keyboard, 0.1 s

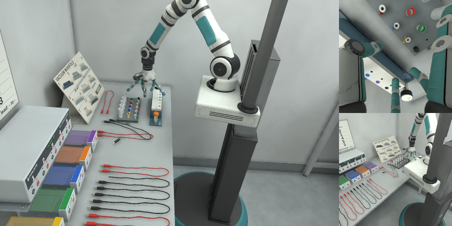R -77 739 1403, 0 100 0, 10 0 100, 75, tips 0 -53 147, 109 -35 133, 24 33 147, -26 35 147, -113 -37 129. Base. Camera 843, 5 53 84, 100 -9 0

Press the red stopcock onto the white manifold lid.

> a2 s5 q5 x21 thumb 0 3 0 middle -2 -3 0 ring 2 -3 0
